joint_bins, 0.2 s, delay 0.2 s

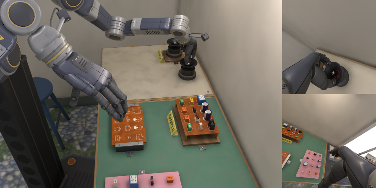R joints 82 92 -49 130 90 -95 47, 357 -262 377, 0 0 -100, 100 0 0, 96, tips 15 -12 123, 21 106 124, 4 106 125, -13 107 122, -28 104 102. L joints 53 47 -64 78 6 -94 80, 534 427 102, 1 -1 -100, -29 -96 0, 49, tips 15 -15 124, 23 -79 126, 6 -78 125, -10 -40 66, -21 -39 60. Torso joints 612. Base. Camera 555 -682 777, -18 75 -63, 98 21 -2

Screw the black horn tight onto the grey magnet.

128 128 128 128 128 128 128 255 128 128 128 128 128 128 128 128 128 128 128 128 128 128 128 123 128 130 120 127 127 136 130 128 128 128 128 128 128 128 128 128 128 128 128 128 128 128 128 128 128 128
